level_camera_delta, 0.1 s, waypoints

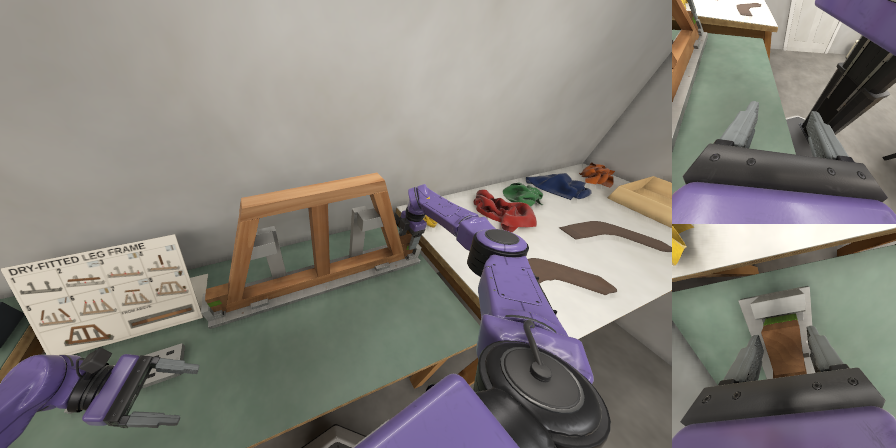R 287 651 627, 0 100 -1, 34 -1 -94, 62. L -294 527 103, 91 42 2, 3 -2 -100, 69. Base. Head -28 42. Camera 757, 0 67 74, 100 0 0

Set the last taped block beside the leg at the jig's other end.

R500485500501499501500 L500500500500501501500 E502500
